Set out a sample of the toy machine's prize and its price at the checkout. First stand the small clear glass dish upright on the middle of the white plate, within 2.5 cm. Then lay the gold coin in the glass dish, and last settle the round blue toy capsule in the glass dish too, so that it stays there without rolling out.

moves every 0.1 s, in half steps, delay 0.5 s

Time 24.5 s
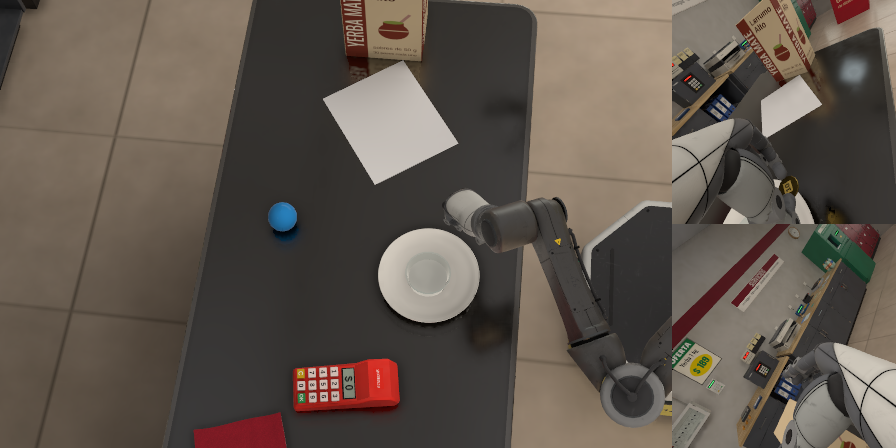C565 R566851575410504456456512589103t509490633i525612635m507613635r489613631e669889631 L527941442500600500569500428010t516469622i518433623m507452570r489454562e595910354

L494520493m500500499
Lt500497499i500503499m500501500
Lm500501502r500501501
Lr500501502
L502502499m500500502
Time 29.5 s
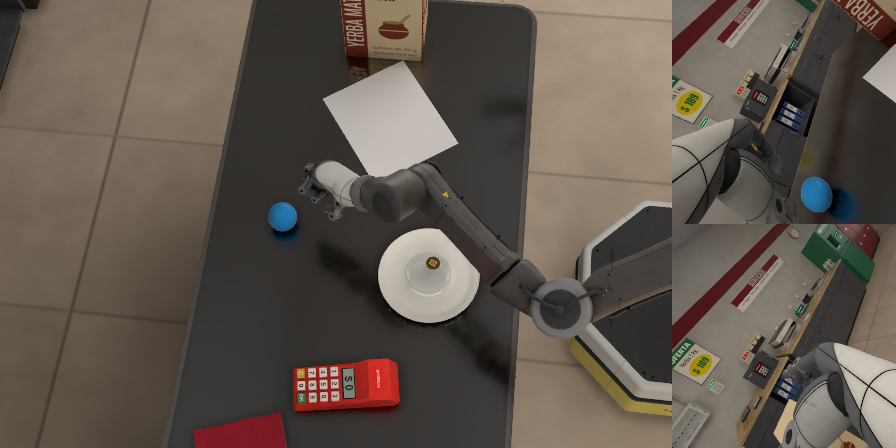C565 R566851575410504456457512589103t509490633i525612635m507613635r489613631e669889631 L455931459451587493561528426019t516474622i517424623m507453580r489457571e567905397

hold
Li500500501
Lt499504504i500494506m499500506
Lt497515511i501481512m499496526
Lt494528512i505471511m499471548
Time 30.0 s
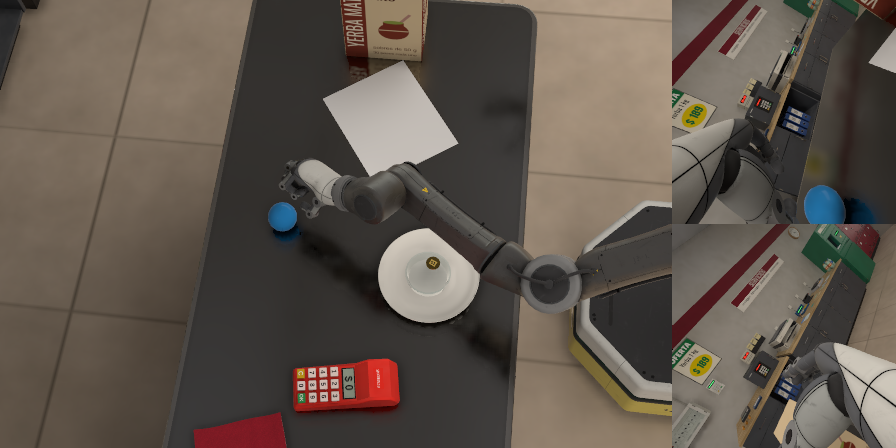C565 R566851575410504456456512589103t509490633i525612635m507613635r489613631e669889631 L448936462445583493557531424019t516474622i517424623m507453580r489457571e566906402

Lt494531506i505472504m500446545
Li506487500m499448527
Li504497500m502468507
Li503499500m501484500
Li502497500m502490500
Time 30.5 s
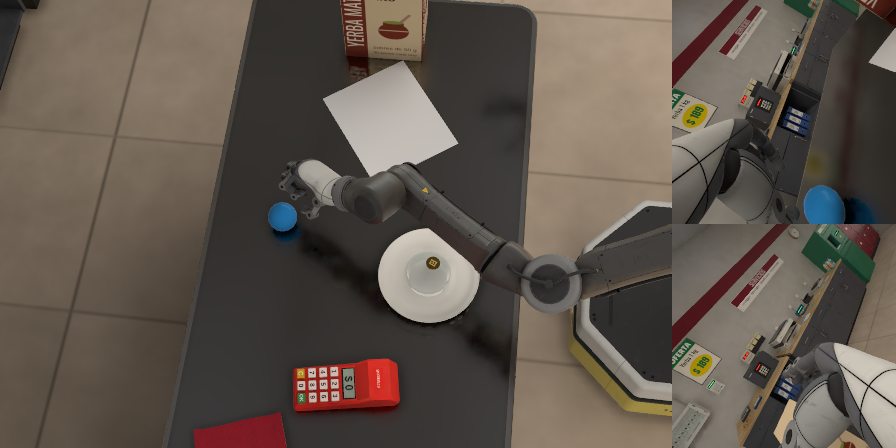C565 R566851575410504456456512589103t509490633i525612635m507613635r489613631e669889631 L448936462445583493557531424060t511494635i520399636m504439620r489457571e566906402

Lt500501500
L501504498t501496500i500499499m500505500
L493524496t501493501i500504500m500511500
L482544497t502489501i500508501m500512500
L478556496m500504500
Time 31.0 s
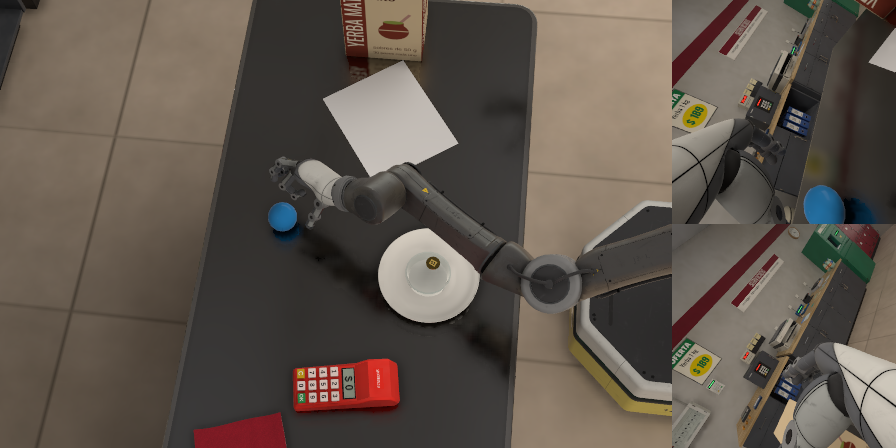C565 R566851575410504456456512589103t509490633i525612635m507613635r489613631e669889631 L448936462445583493557531424103t509510633i525390636m507391635r489457571e566906402

L479558498i500505500m500503500
L482550497i500504500m500501500
L486538496t500502498i500503500
L493526496t500500499i500503500
L497518497i500501500m500501500
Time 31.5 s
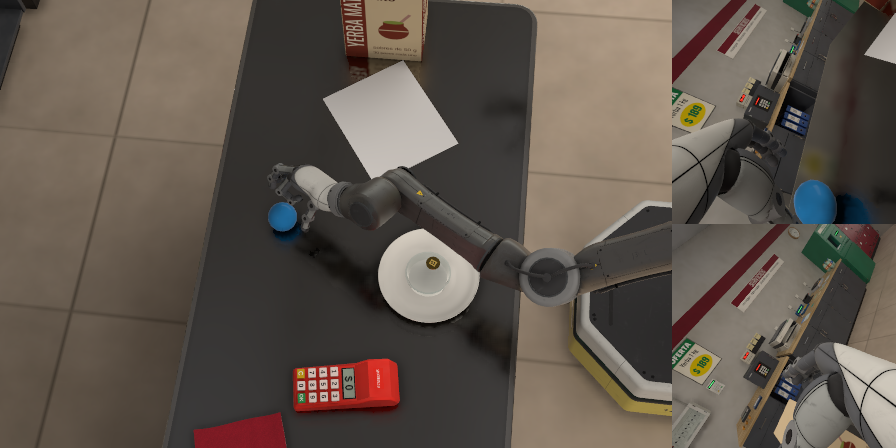C565 R566851575410504456457512589103t509490633i525612635m507613635r489613631e669889631 L445944462445583493557531424086t510500635i526396636m507400635r489457571e565907408

Lt500494501i500503500m500504500r500500498
Lt500499500i500501500m500501500r500499500
Lm500499500r500500501
Li500499500r500500501
hold
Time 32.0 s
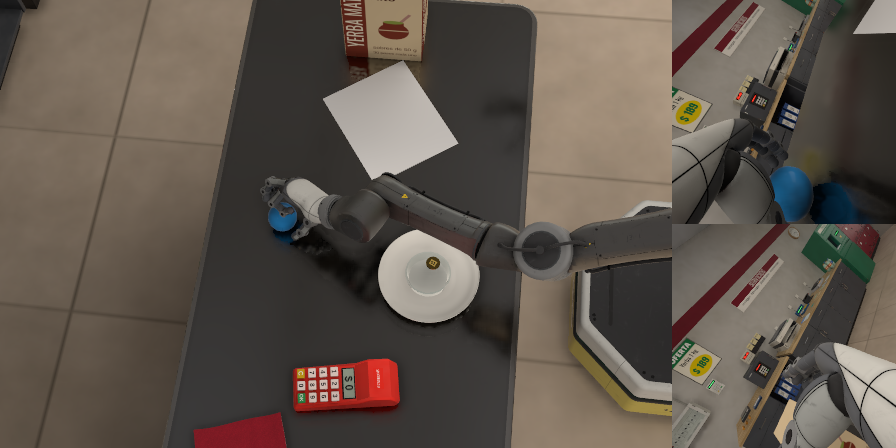C565 R566851575410504456457512589103t509490633i525612635m507613635r489613631e669889631 L440955461445583493557531424081t511498634i526401636m507401635r489457571e564905418

hold
L507496496
L509496495
hold
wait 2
Lt500497500i500501500m500502500
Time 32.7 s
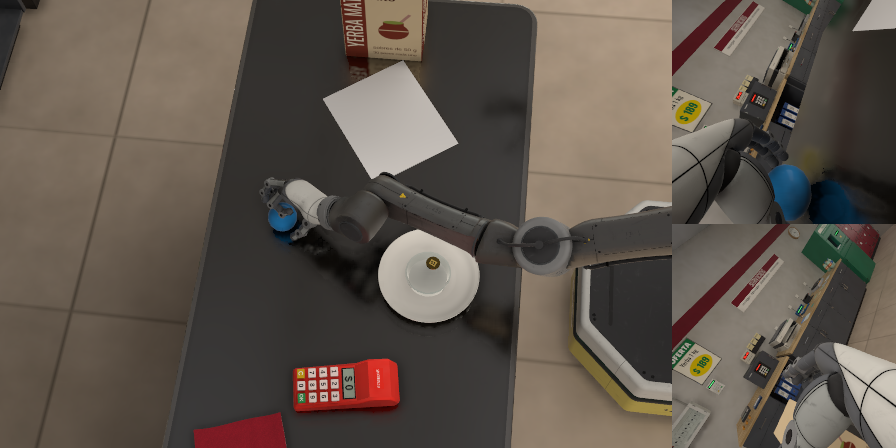C565 R566851575410504456456512589103t509490633i525612635m507613635r489613631e669889631 L440955461445583493557531424080t511497634i526401636m507401635r489457571e564905418

Lt501495500i500504500m500505500
Lt501495500
Lt501495500i500504500m500505500
Lt501495500i500504500m500505500
Lt501495500i500504500m500505500
Lt501495500i500504500m500505500
Lt501495500i500504500m500505500
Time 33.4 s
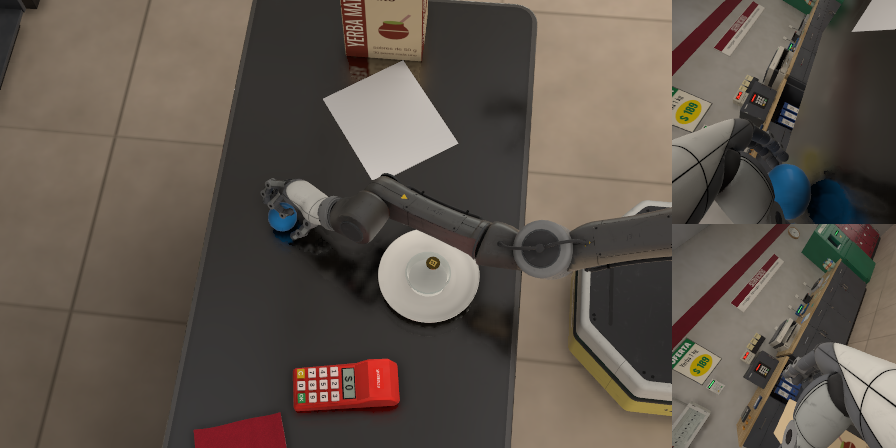C565 R566851575410504456456512589103t509490633i525612635m507613635r489613631e669889631 L441955461445583493557531424072t511493634i526404636m507405635r489457571e564906418

Lt501496500i500504500m500505500
Lt500501500i500505500m500501500
Li500505500
Li500505500
Lt500498501i500501500m500501500
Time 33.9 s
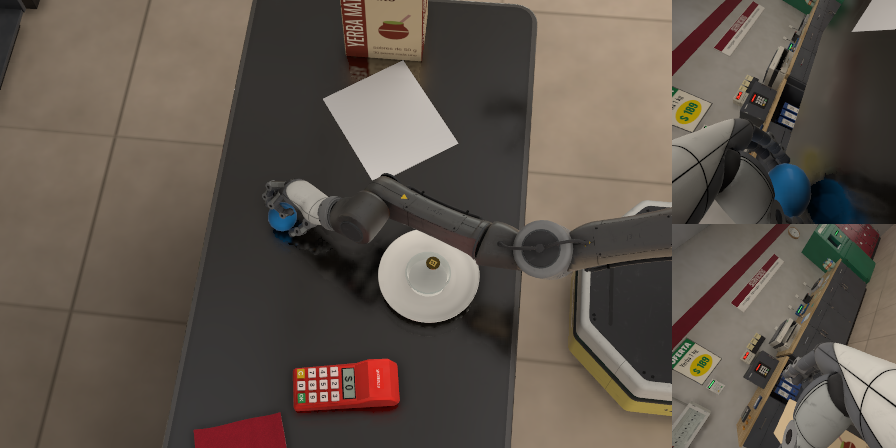C565 R566851575410504456456512589103t509490633i525612635m507613635r489613631e669889631 L441955461445583493557531424058t513486634i526411636m507413635r489457571e564906418

Lt501492500i500501499m500503499r500500499
Lt501487499i500503499m500505499r500500497
Lt501487499i499505500m500506499r500500497
L506492498t501488499i499507500m500507499r500500497
L508468498t501488499r500500497
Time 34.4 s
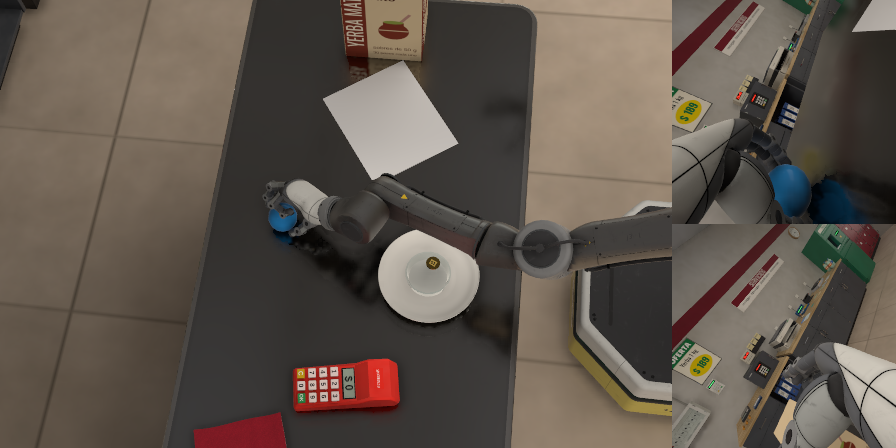C565 R566851575410504456456512589103t509490633i525612635m507613635r489613631e669889631 L441955461445583493557531424057t512487634i526415636m507414635r489457571e564906418

L513444494t501488499r500500497
L531424485502502499500t501488499r500500497
L554420472501504498500t500488499r500499497
L578432459501506498500t500488499r500499497e525502383
L595454452501506498500t500488499r500499497
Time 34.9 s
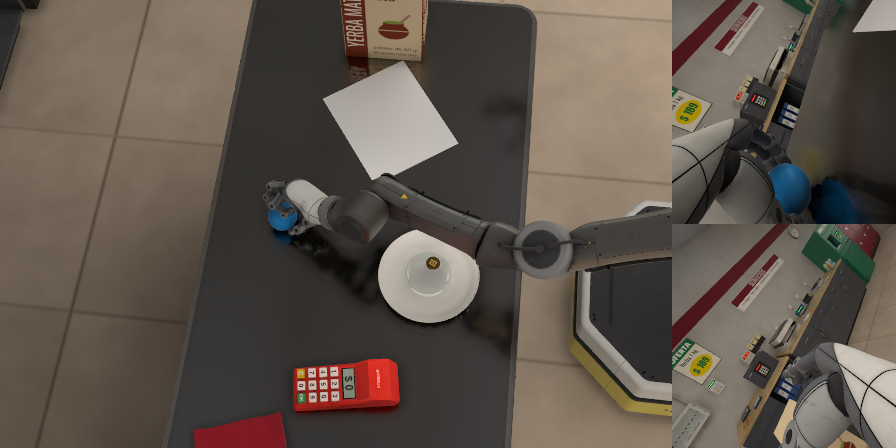C565 R566851575410504456456512589103t509490633i525612635m507613635r489613631e669889631 L441952461445583493557531424054t513485634i526415636m507414635r489456567e564906416

L604474448501506496500t500488498
L606486447500508494500t500488498r500499498
L604494448500508494500t500488498
L605500445501508496500t500488499r500498499
L607502445501508496500t500488499
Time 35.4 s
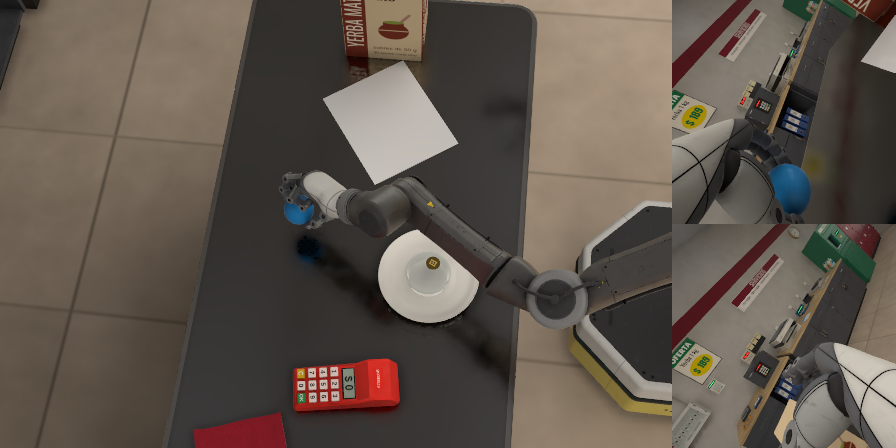C565 R566851575410504456456512589103t509490633i525612635m507613635r489613631e669889631 L456935454445583495555531423054t513485634i526415636m507415635r489455562e570907389

L605504445500506494500t500488499
L606506447498506494500t500487499
L602510450499506496500t500487499
L591516453501506496500t500487499
L574522462501504496500t500488499
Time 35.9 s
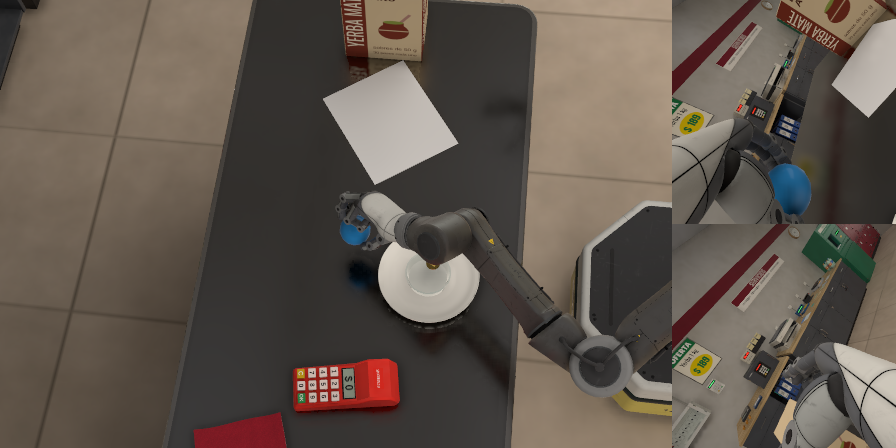C565 R566851574410504456456512589103t509490633i525612635m507613635r489613631e669889631 L487933439447585498551530419054t513485634i526415636m507415635r489453560e587910362

L549532476t500488499
L525534487t500487499
L509522495t500487499
L504506499t500487499
L504500499499500498500t500488498
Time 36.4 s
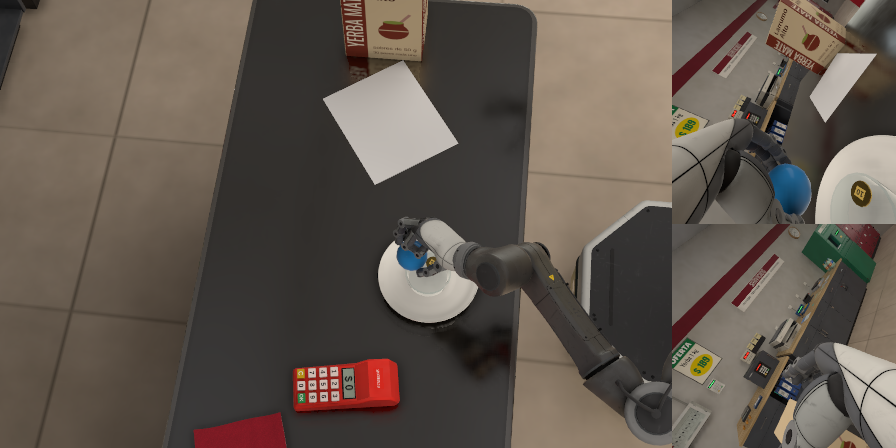C565 R566851574410504456456512589103t509490633i525612635m507613635r489613631e669889631 L509936428449586500548529417054t513485634i526415636m507415635r489453560e606908344

Lt500488498
L502498499t500488498
Lt500488499
Lt500488499
L500498500t500488499
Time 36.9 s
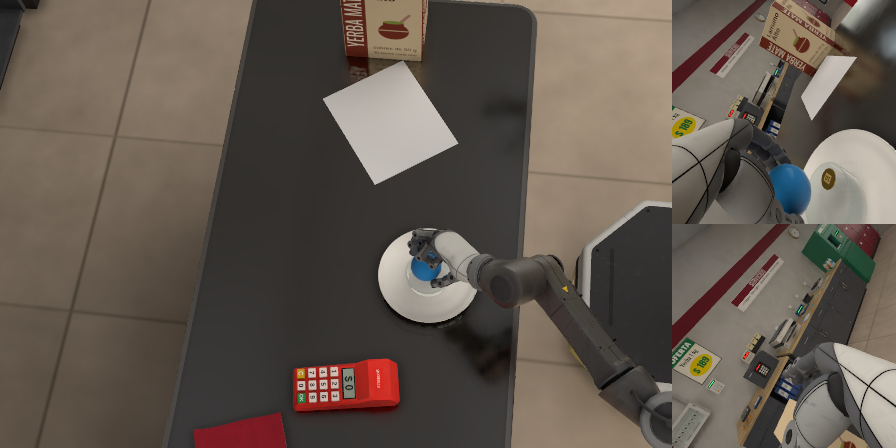C565 R566851574410504456456512589103t509490633i525612635m507613635r489613631e669889631 L512941426450587500548528417054t513485634i526415636m507415635r489453560e610910342

L498498501t500487499
L498498501t500487499
Lt500487499
Lt500488499
Lt500488499
L501502498t500487499
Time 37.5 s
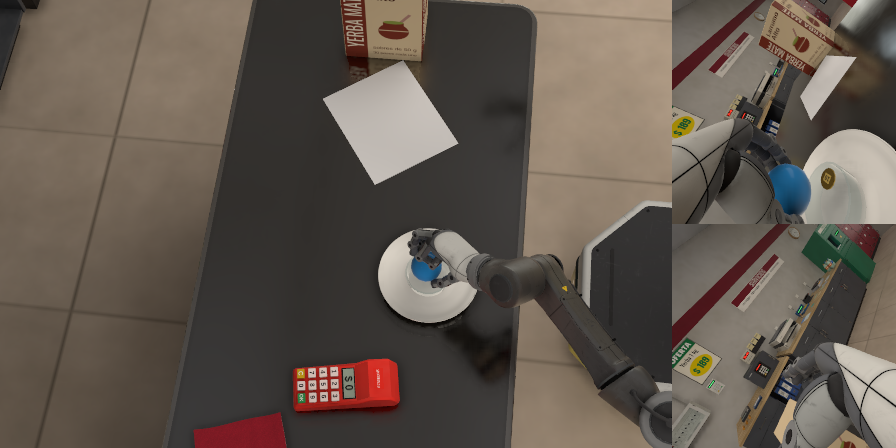C565 R566851574410504456456512589103t509490633i525612635m507613635r489613631e669889631 L512941427450587500548528417054t513485634i526415636m507415635r489453560e609910343

L503512497t500487499
L504522499t500487499
L504522499t500488498
L506518498t500488498
L506514498t500488498
L504508499t500488499
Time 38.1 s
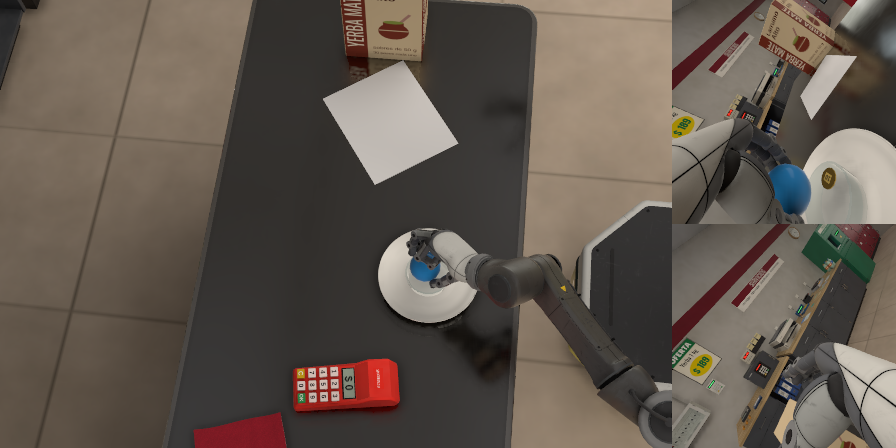C565 R566851574410504456456512589103t509490633i525612635m507613635r489613631e669889631 L511942426450587500548528417054t513485634i526415636m507415635r489453560e609910343

Lt500488499
Lt500488499
L499502498t500488499
Lt499488499
Lt500492499i500504499m500504499
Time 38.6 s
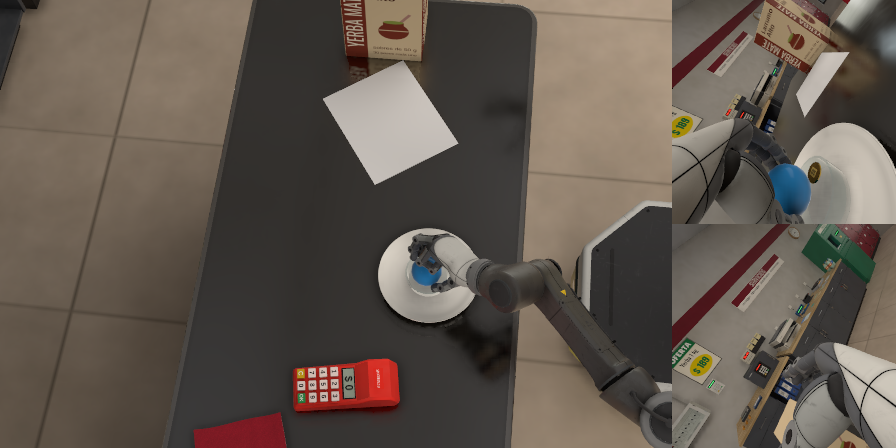C565 R566851574410504456456512589103t509490633i525612635m507613635r489613631e669889631 L512946426450587500548528417054t513485634i526415636m507415635r489453560e611913343

Lt500498500i500501500m500501500
Lt500501500i500499500m500499500
hold
Lt500501500i500499500m500499500
Lt500501500i500499500m500499500
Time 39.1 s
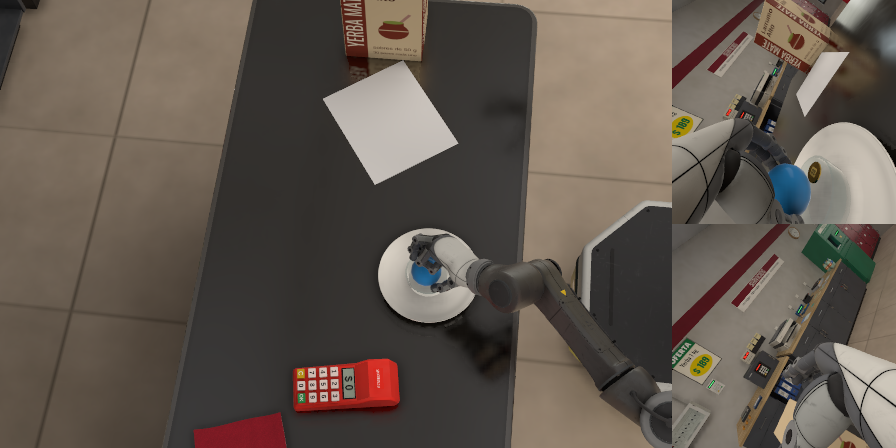C565 R566851575410504456456512589103t509490633i525612635m507613635r489613631e669889631 L512946426450587500548528417054t513485634i526415636m507415635r489453560e611913343

Lt499504500i500496500m500496500
Lt499506500i500492500m500493500r500502504
Lt499505500r500503507
Lt500502500r500503507
Lr500501506
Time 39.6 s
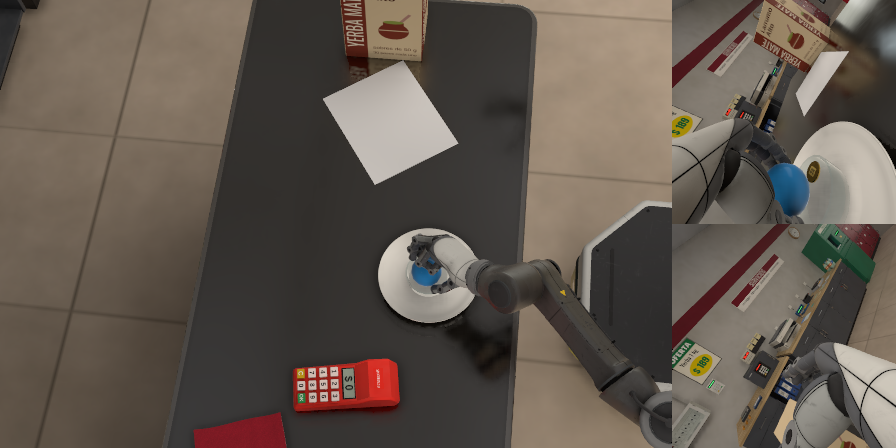C565 R566851574410504456456512589103t509490633i525612635m507613635r489613631e669889631 L512947426450587500548528417058t512487634i526414636m507413635r489453560e611913343

Lr500500504
L504496499r500500503
L508484500
L512472499
L516458499
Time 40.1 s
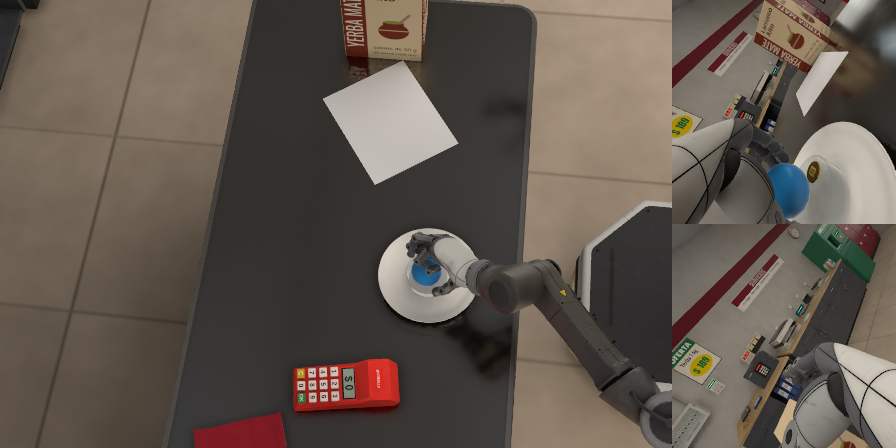C565 R566851574410504456456512589103t509490633i525612635m507613635r489613631e669889631 L512947426450587500548528417070t512492634i526406636m507406635r489456568e611913343

L522444496
L529424485500494500500
L536414467500488500500
L537420440500484500500
L532432414500480500500
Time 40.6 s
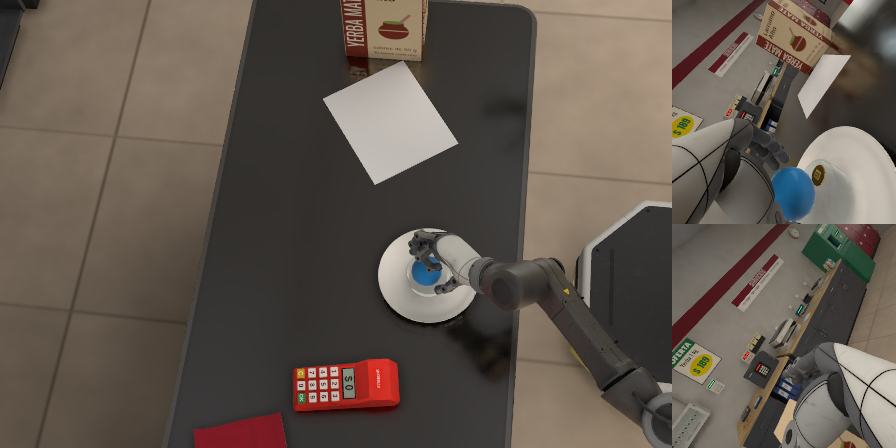C565 R566851574410504456456512589103t509490633i525612635m507613635r489613631e669889631 L514940426450587500548528417070t512492634i526406636m507406635r489456571e611910342

L527448399500478500500
L523462398500478500500
L517474408500482500500
L511482422499486498500
L508486441498490499500
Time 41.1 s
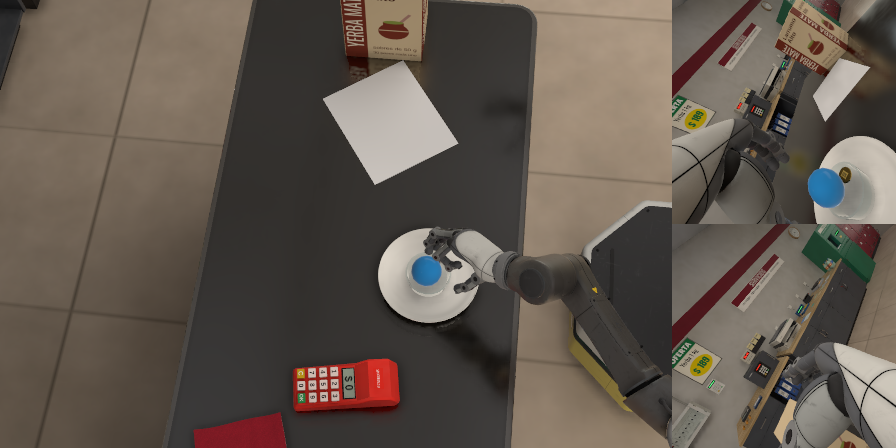C565 R566851575410504456456512589103t509490633i525612635m507613635r489613631e669889631 L522922414450586494557528423070t512492634i526406636m507406635r489456571e619895332

L507490460498494501500e523458491
L505496480e512480497
L504498493
hold
hold
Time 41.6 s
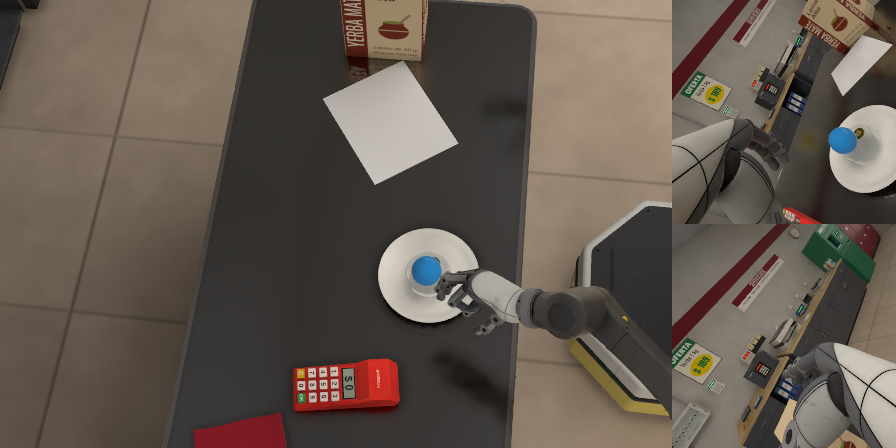C565 R566851574410504456456512589103t509490633i525612635m507613635r489613631e669889631 L526915392452587487568528432070t512492634i526406636m507406635r489456571e635878324

hold
hold
L504498499
hold
hold
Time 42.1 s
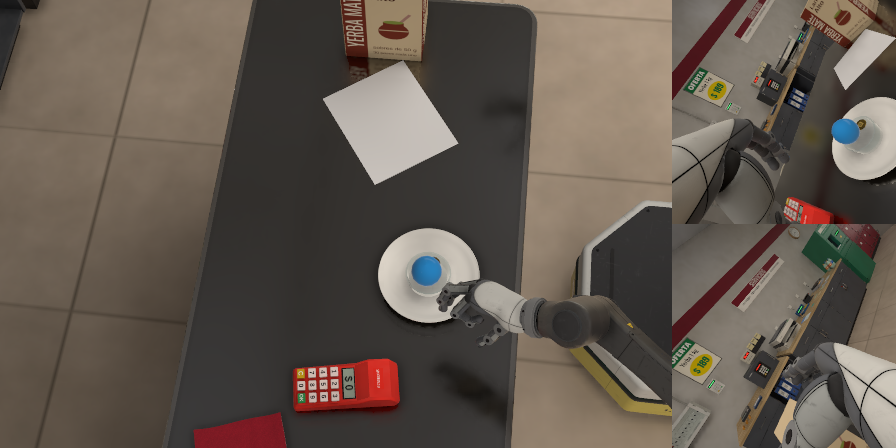C565 R566851574410504456456512589103t509490633i525612635m507613635r489613631e669889631 L527914389452586487569528433070t512492634i526406636m507406635r489456571e637875324

hold
hold
hold
hold
hold
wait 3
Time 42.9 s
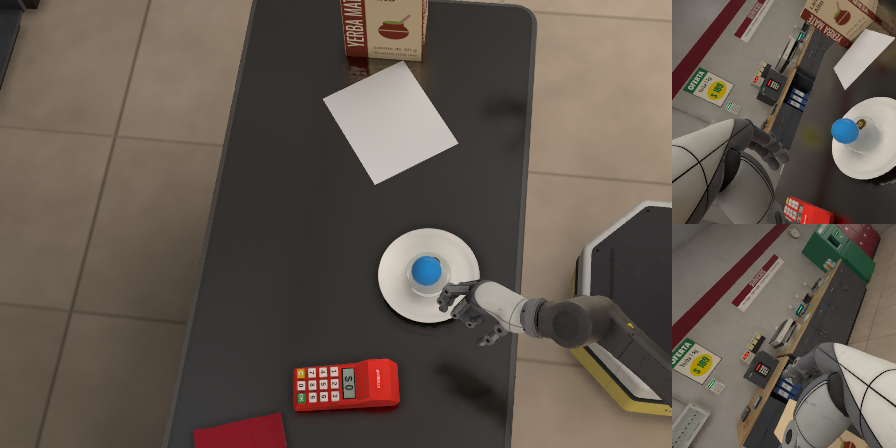C565 R566851574410504456456512589103t509490633i525612635m507613635r489613631e669889631 L527914389452586486569528433070t512492634i526406636m507406635r489456571e637875324

hold
hold
hold
hold
hold
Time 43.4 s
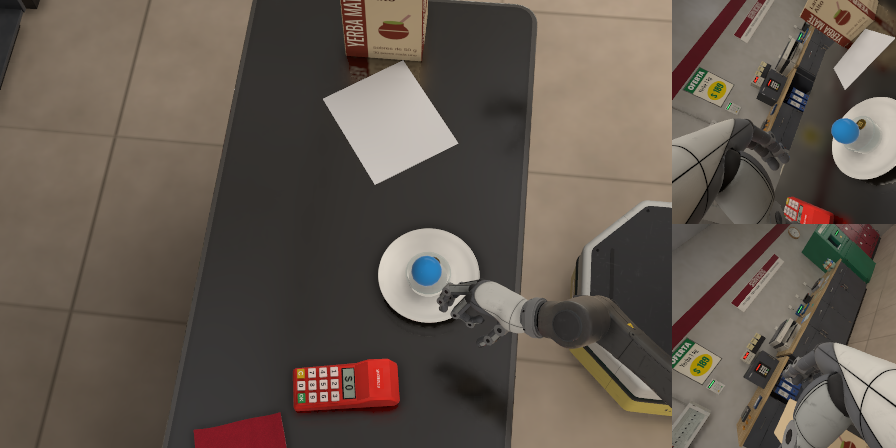C565 R566851574410504456456512589103t509490633i525612635m507613635r489613631e669889631 L527914389452586487569528433070t512492634i526406636m507406635r489456571e637875324

hold
hold
hold
hold
hold
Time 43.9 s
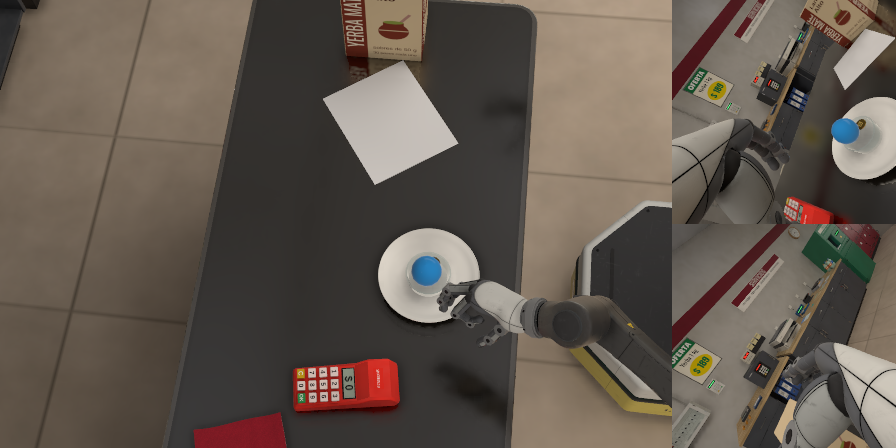C565 R566851574410504456456512589103t509490633i525612635m507613635r489613631e669889631 L527914389452586487569528433070t512492634i526406636m507406635r489456571e637875324

done
